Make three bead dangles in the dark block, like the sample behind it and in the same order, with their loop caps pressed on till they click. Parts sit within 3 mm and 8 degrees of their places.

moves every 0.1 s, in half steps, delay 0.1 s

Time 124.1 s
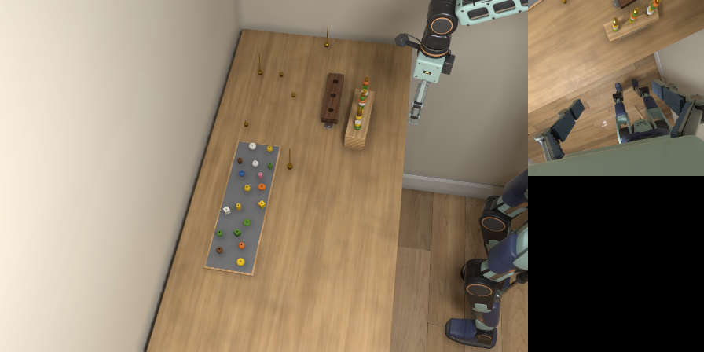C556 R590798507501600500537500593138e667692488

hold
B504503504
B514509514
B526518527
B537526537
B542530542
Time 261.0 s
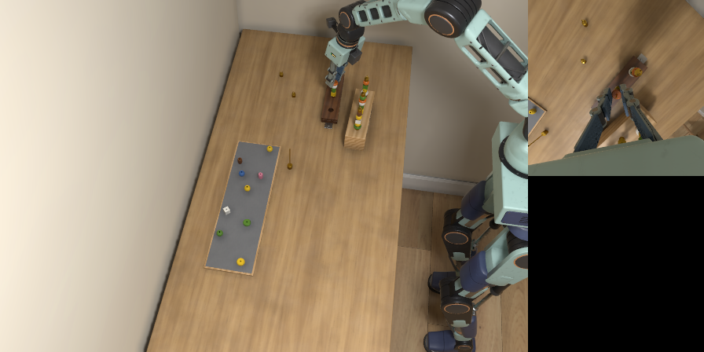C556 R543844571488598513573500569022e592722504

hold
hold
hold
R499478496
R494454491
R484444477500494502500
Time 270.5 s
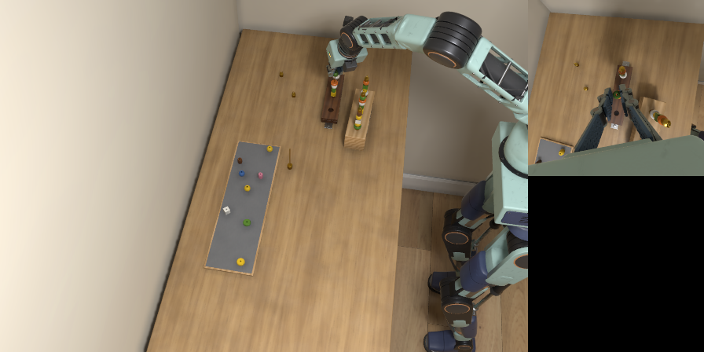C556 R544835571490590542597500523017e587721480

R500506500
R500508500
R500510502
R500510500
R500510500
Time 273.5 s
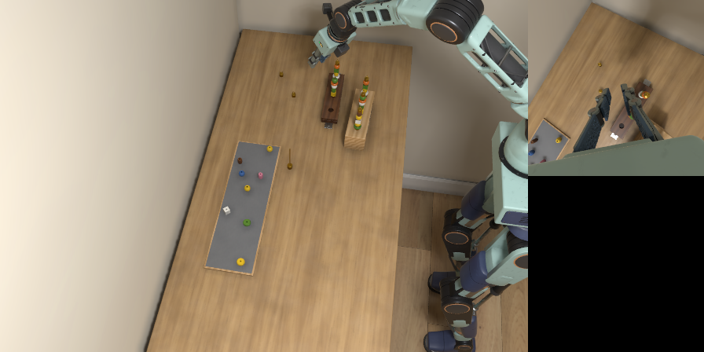C556 R530833580475591534581500559025e592720497

R456530529500464502500
R458530529500464502500
R458528529500464500500
R458530531500464500500
R458530531500464502500
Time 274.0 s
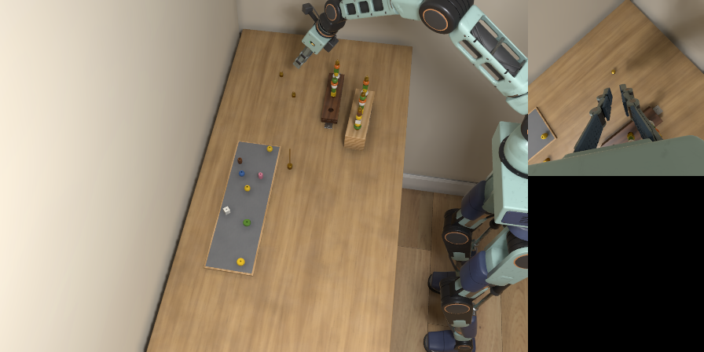C556 R518841589466591524556500583020e592729515

R458530531500466502500
R458528529500466502500
R461528526500468502500
R468522522500474502500
R479514515500482502500
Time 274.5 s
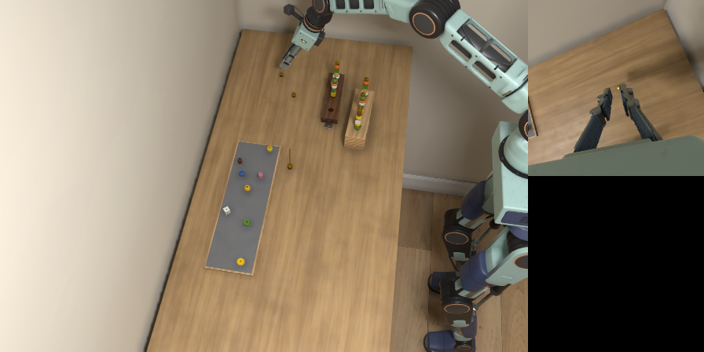C556 R507849596460591512528500596020e592747530

R486510510500488502500
hold
R498502500500498500500
R500500500
hold
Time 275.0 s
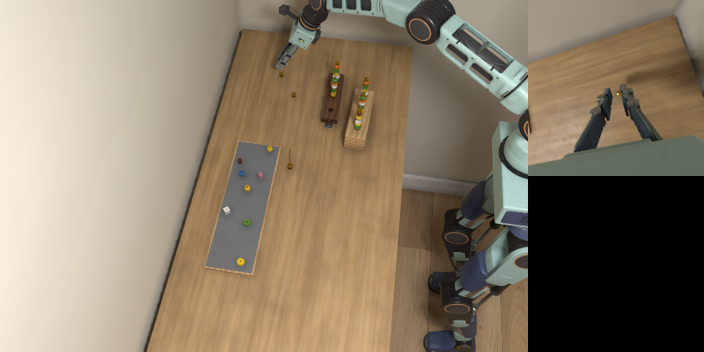C556 R504850598459591508520500598020e592756534

hold
R498512500
R499526502
R499538502
R499538502
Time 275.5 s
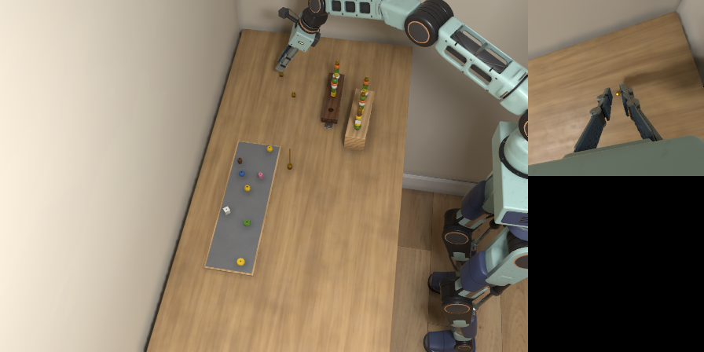C556 R504854598459591508520500598020e591758535

R500530500
R500518500
hold
R500502500
R500500500
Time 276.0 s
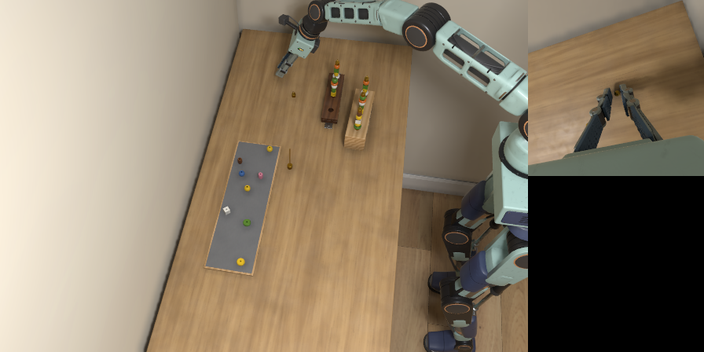C556 R504860598459591508520500598020e591763536

hold
R500500500500500500480
hold
hold
hold
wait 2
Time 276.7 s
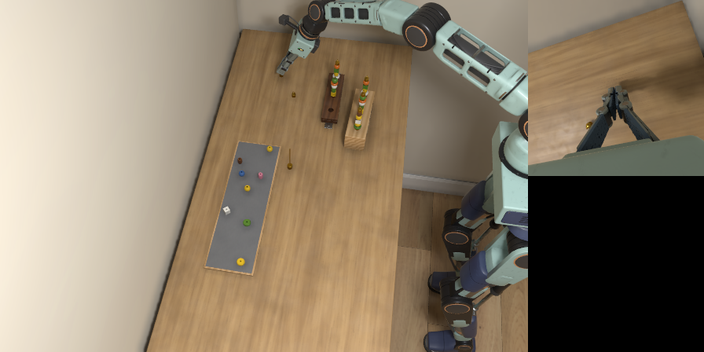C556 R504860598459591508520500598001e591763536

hold
hold
R505478497500506500500
R510458491500512500500e496444476
R519452485500520500500
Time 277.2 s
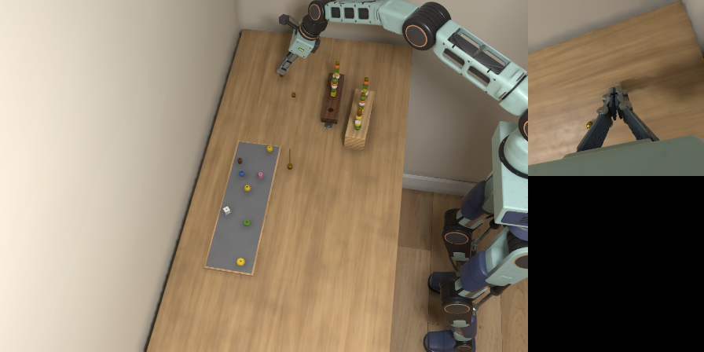C556 R504859598458591509522500597000e591760535

R524462480500530500500
R530470478500536498500
R531474476500536498500
R531478476500536498500
R533480475500536498500
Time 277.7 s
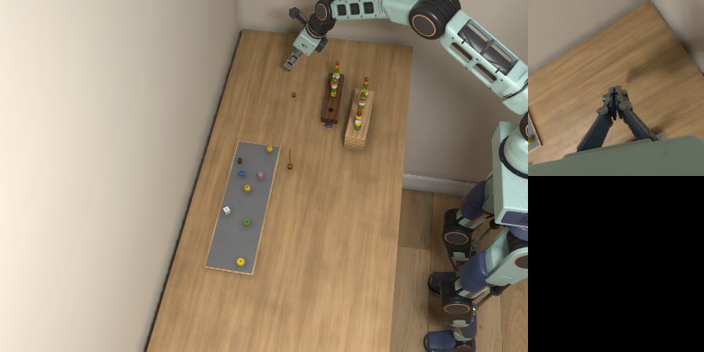C556 R511848593462590520548500588000e590741524

R532480478500536498500
R532480478500536500500
R531478476500536500500
R533478475500536498500
R532480478500536498500
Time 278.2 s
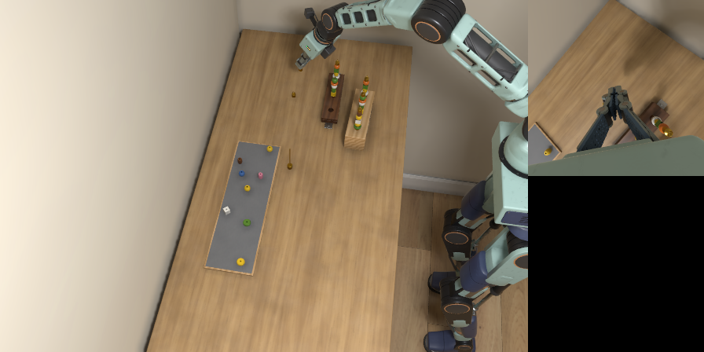C556 R520842587471590532574501567000e587731508

R532480478500536498500
R531480476500538498500
R531480476500538500500
R532480478500538500500
R534478477500536500500
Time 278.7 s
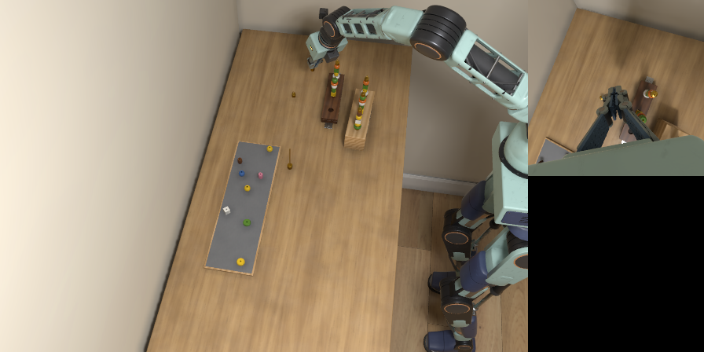C556 R529837581484590540593500538000e583728491

R534480477500536498500
R532480478500536498500
R531482476500536498500
R531486476500536500500
R528494481500532500500
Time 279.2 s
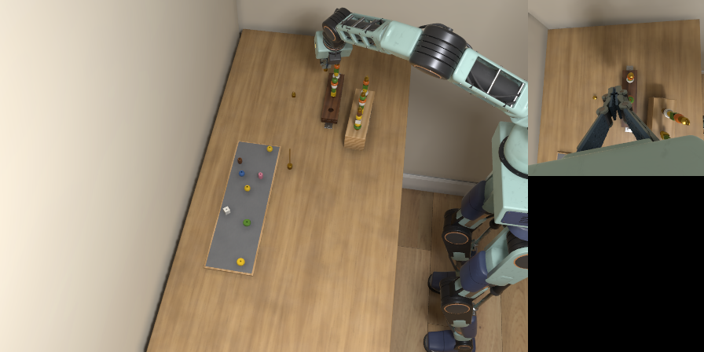C556 R538831574498590543600500504000e581729478

R525500484500528498500
R518502488500520498500
R510502491500514500500
hold
R502502500
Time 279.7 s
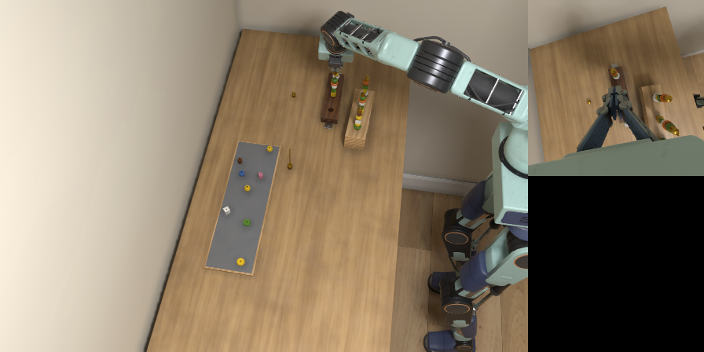C556 R543830570508590542598500481000e579731472

hold
hold
hold
R500504500
R500508500
R500510498
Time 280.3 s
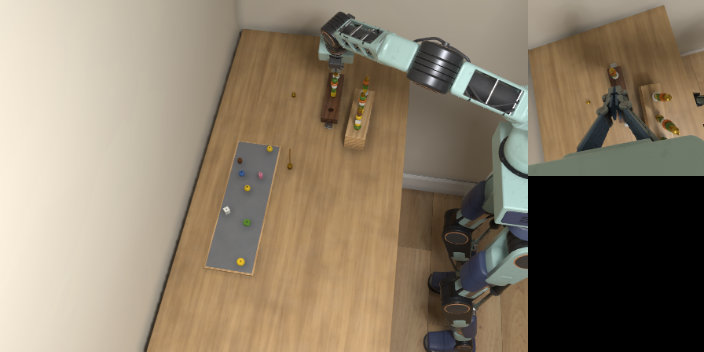C556 R544830570508590542598500481000e579731472

R500510498
R500510498
R500508500
R500508500
R500508500
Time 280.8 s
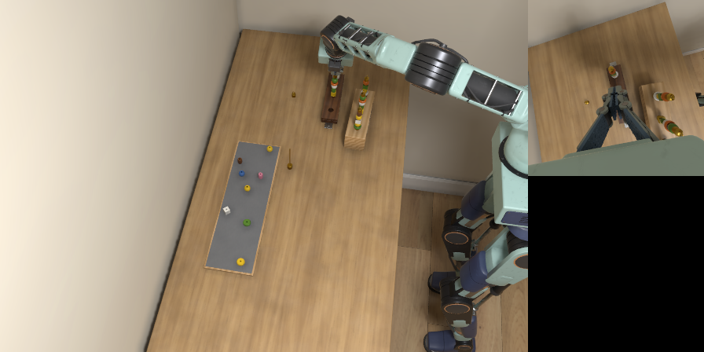C556 R544833570508590542598500481000e579733472

R500508500
R500508500
R500506500
R500500500
hold
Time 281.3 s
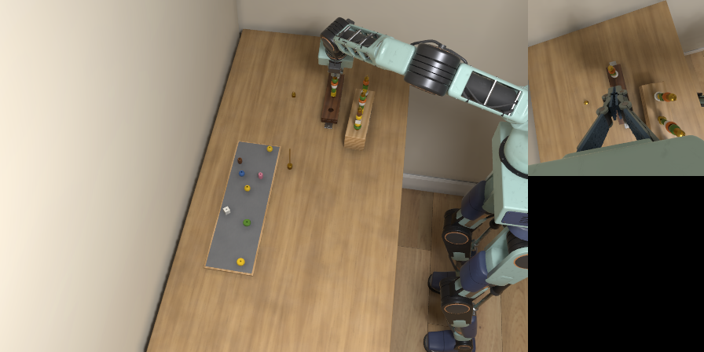C556 R544834570508590542598500481000e578733472

hold
hold
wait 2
R500506500
R500512500
R500518500
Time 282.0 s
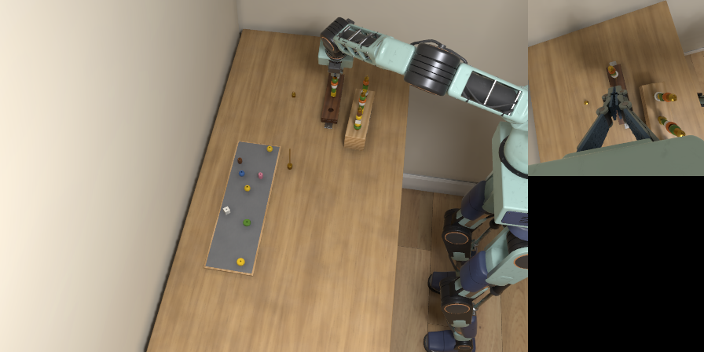C556 R544834570508590542598500481000e578733472

R500524500
R500528498
R501532498
R501534498
hold
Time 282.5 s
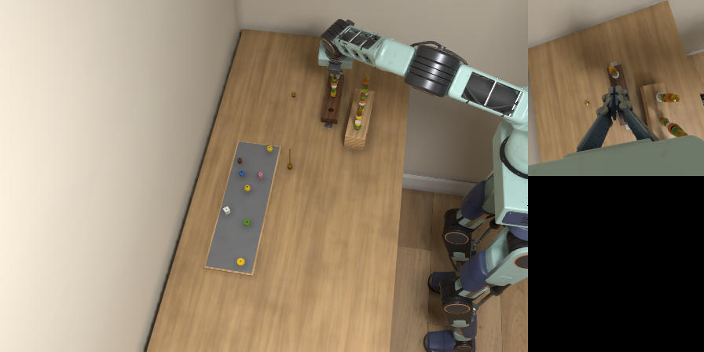C556 R543835570507590544598501481001e578734472

hold
R503520495
R501512496
R501504498
R500498498
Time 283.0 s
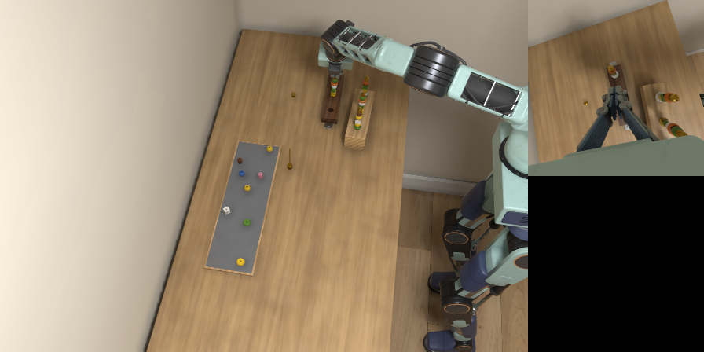C556 R543835570508590543598501481000e578734472

R500496500
hold
R500498498498500500500
hold
R500500498498500500510
hold
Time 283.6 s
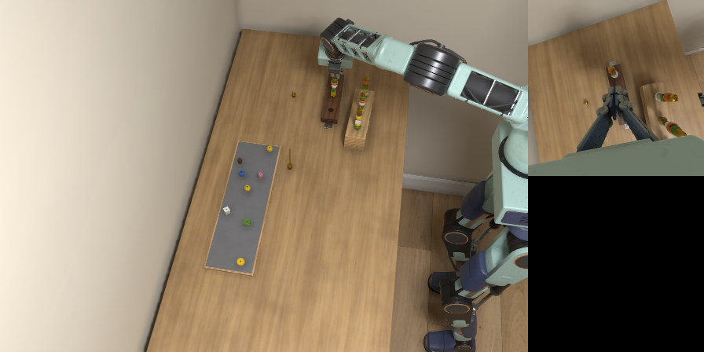C556 R544835570508590542598500481000e578734472

hold
R500500500500500500500
hold
hold
R497480495498496500500
R492462485496488501500
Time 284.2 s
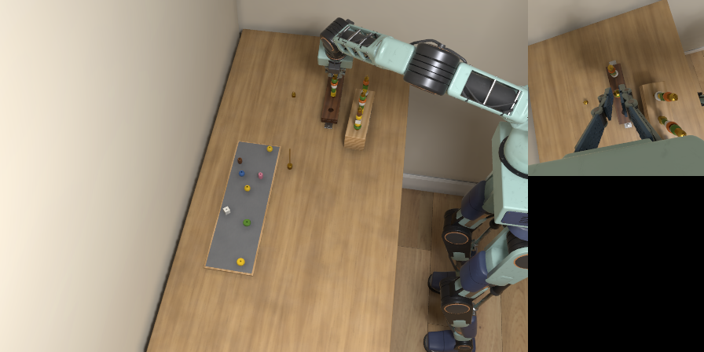C556 R543835570508591542598500481016e578733472

R485462471494480501500
R477480458494472499500
R472494451492466500500
R471502449489464498500
R471506447489464498500
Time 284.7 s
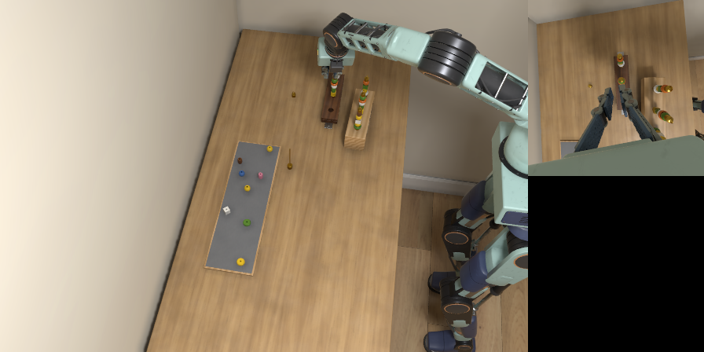C556 R539828561499593538600500501016e585724471

R469508448489464498500
R471506447489464498500
R471506447489464497500
R471506447491462496500
R471506447491462496506
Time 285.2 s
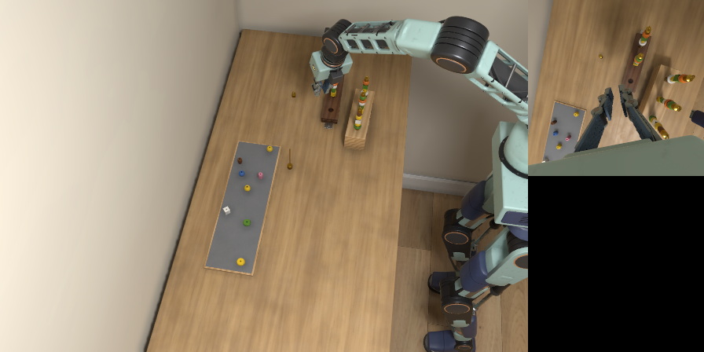C556 R531830547490596526594500535016e590718474

R473506447490464494500
R471508447490464494500
R471508449490464494500
R471506447492464494500e493508504
R471506447492464494500e490512500
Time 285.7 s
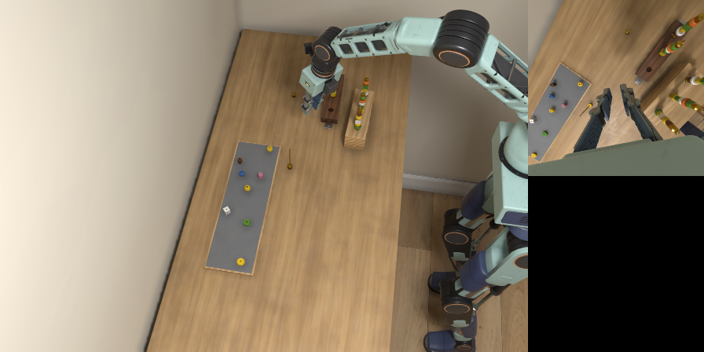C556 R523832533488598514576500565022e590717477

R471508447492464492500
R473508449494464491500
R473506449494464491500
R472508445494462491500
R471510447496464491500
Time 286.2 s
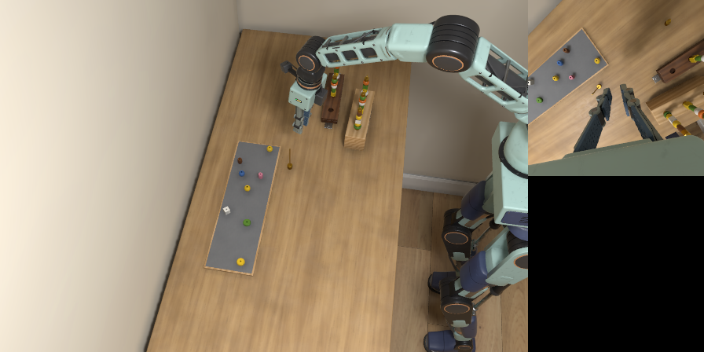C556 R515834519493600505550499587022e587722477

R474512453496466493500
R478512460497472495500
R485510473499480494500
R489508482499488496500
R495506489500494498500
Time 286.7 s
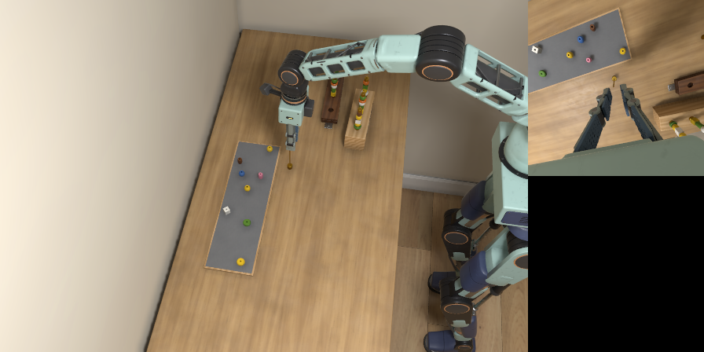C556 R509836507500600501523500597022e582728477

hold
hold
hold
R497518505
R496536507
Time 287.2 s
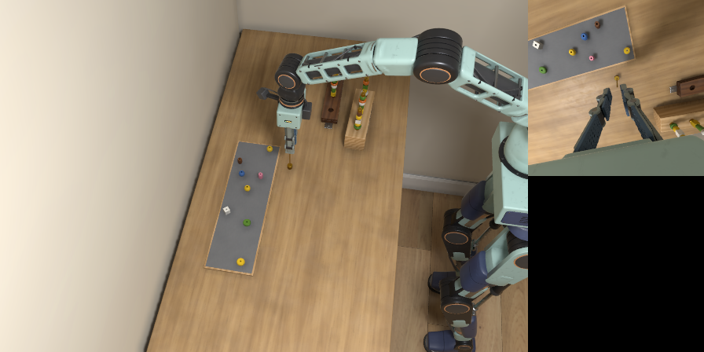C556 R508837506501600500520500598022e581729476

R498552507
R499554502
R500544500
R500528500
R502514500
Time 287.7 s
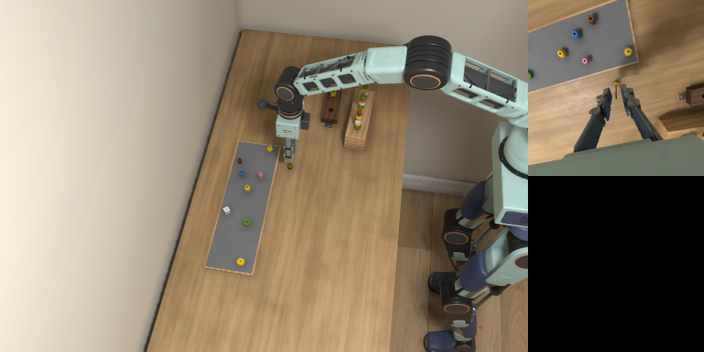C556 R508850507501600500521500598022e577735478

hold
hold
hold
R500500500500500500478
hold
hold
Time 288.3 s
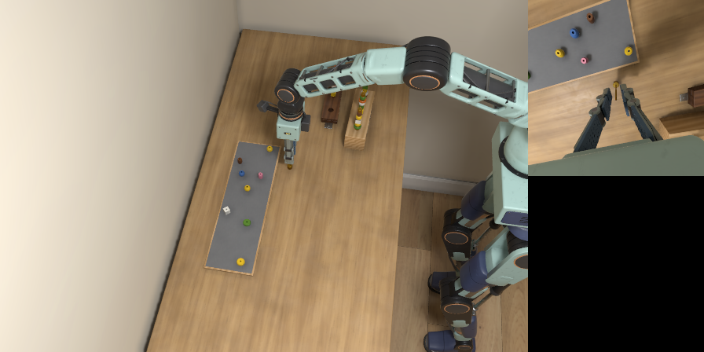C556 R508851507501600500521500598021e577735478

hold
hold
hold
hold
hold
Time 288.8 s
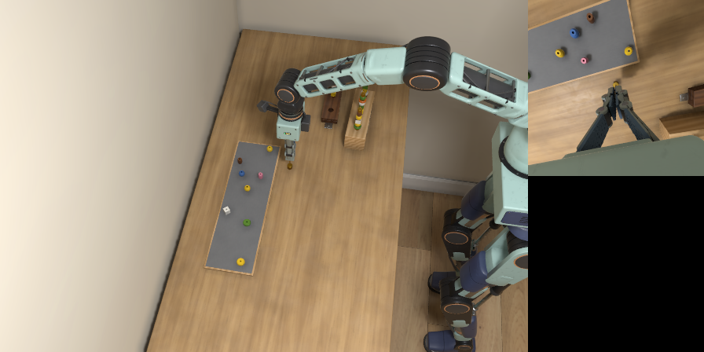C556 R508851507501600500521500598001e577736478

R507482511500502500500
R516464525500506500500
R533458550498512500500
R546464569500518500500
R555478581500520500500e521472526
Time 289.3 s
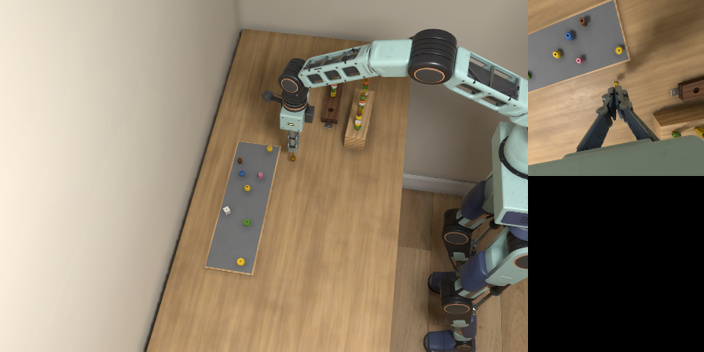C556 R511845512500600500525500597001e580731480

R558486587500522500500
R558490587500522498500
R559490589501522498500
R558494587500522498500
R558498587500522500500
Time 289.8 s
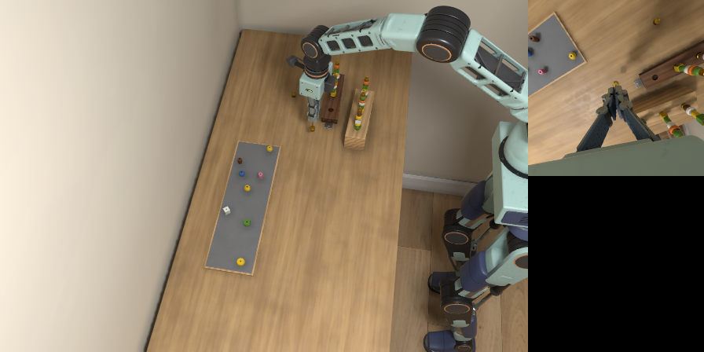C556 R527840535500600500544500590001e586724489

R552504580500520500500
R543508566502516500500
R530508548502512500500
R519506528502508500500
R510504514
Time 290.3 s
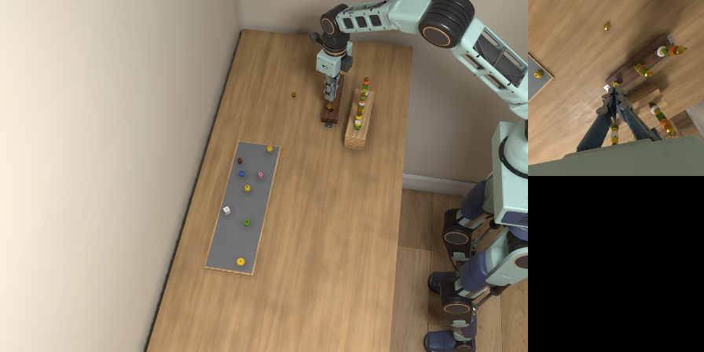C556 R540841554500600500558500581001e589724499

R503502503
hold
hold
R500502500
R500506498
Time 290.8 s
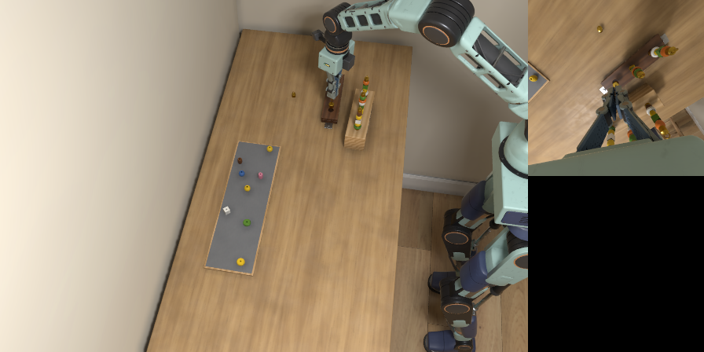C556 R541842556501600500560499580001e589724499

R500510498498500500500
R500512498
R500512498
R500510498
R500508500
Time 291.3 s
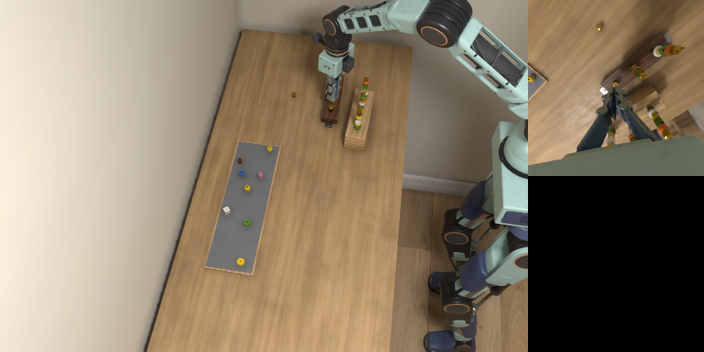C556 R541845556501600500560500580001e588726500

R500506500
R500506500
R500506500
R500508500
R500506500
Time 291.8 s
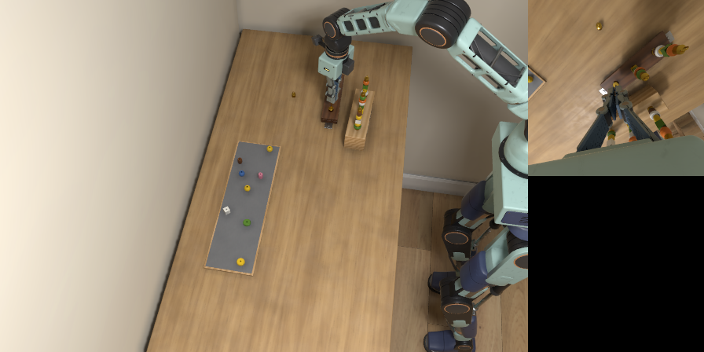C556 R541847556500600500560500580001e587726501

R500504500
hold
R500502500
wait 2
R500500500500500500510
hold
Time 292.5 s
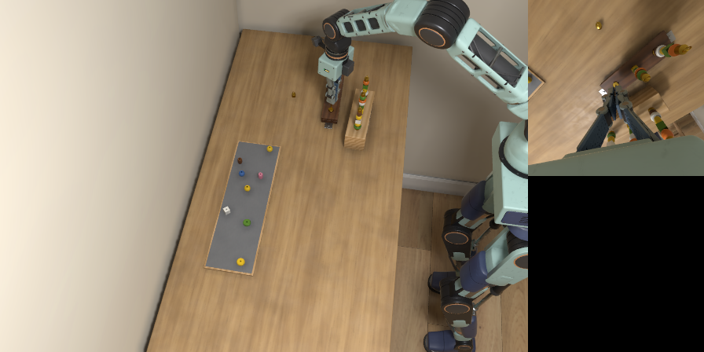C556 R541847556500600500560500580001e587727501

hold
hold
hold
hold
R500476500
R500450498e510478483
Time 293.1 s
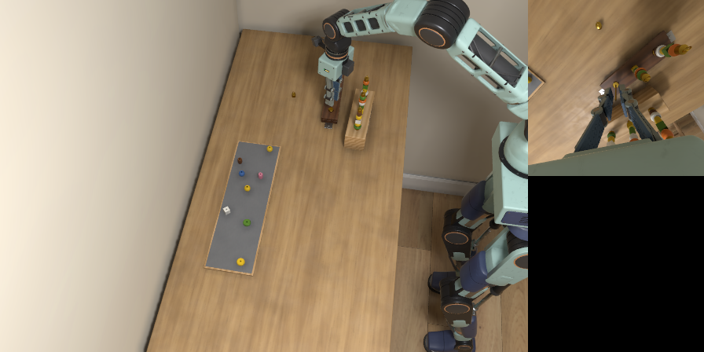C556 R541847556500600500560500580016e587727501

R497428495
R491422488500498500500
R478442468502492501500
R464470447503488503500
R451500425503484503500
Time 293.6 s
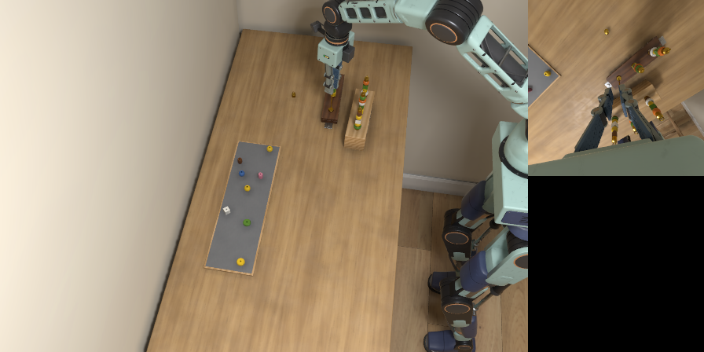C556 R539831553499600500558500582016e591719495

R443516417503482505500
R439522410503482505500
R439522408504482507500
R439522408502482508500
R440522414502482508515
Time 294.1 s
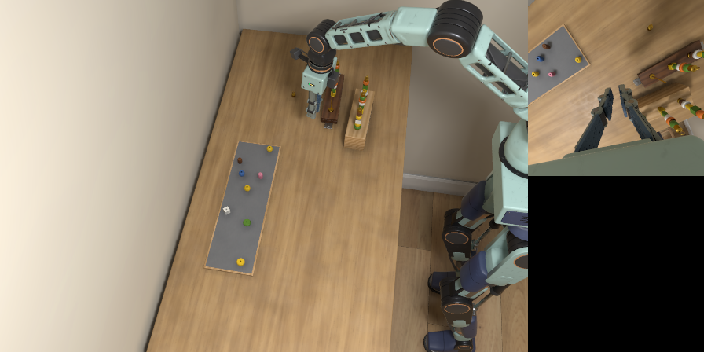C556 R523834530494600503544500590016e589719484

R438522412502480508500
R439522412501482506500e479522458
R441522409501482506500
R439522408502480508500
R440520414502482508500
